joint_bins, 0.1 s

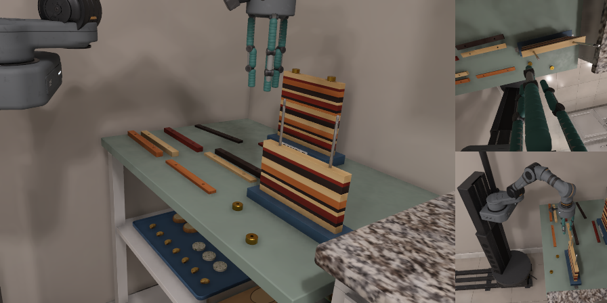R joints -28 50 38 70 -25 86 -99, 604 -93 292, 1 0 -100, 79 -62 1, 44. Torso joints 839. Base. Camera 312 -924 442, 24 91 -34, 97 -23 5

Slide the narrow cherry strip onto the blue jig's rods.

112 142 126 145 135 109 136 89 129 128 128 128
